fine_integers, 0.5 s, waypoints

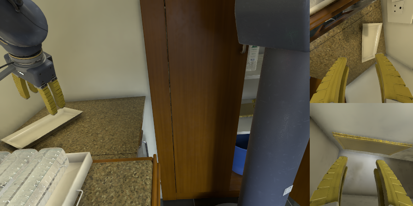R 359 -401 112, 76 -28 -59, 33 94 -3, 74. L 273 639 444, 48 15 -86, 61 65 45, 74. Camera -290 501 639, 84 -30 -45, -38 -92 -9
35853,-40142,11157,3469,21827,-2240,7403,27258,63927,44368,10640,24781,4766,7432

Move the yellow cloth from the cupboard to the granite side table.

42162,-49334,6302,6690,22080,-1389,5372,36481,65219,36138,12898,27697,2354,3805
